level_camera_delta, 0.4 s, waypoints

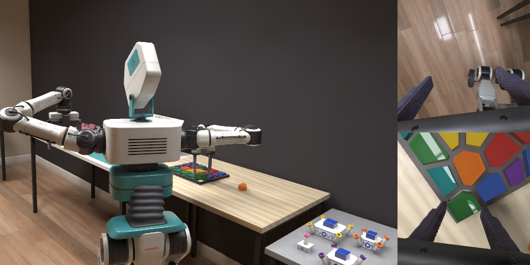R 50 602 1900, 0 100 0, 100 0 8, 69. L -638 428 1691, 0 100 0, 81 0 59, 128. Base. Camera 656, 1 19 98, 100 -5 0

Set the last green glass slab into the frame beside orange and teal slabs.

R499503500500500500492 L500500500 B500500500
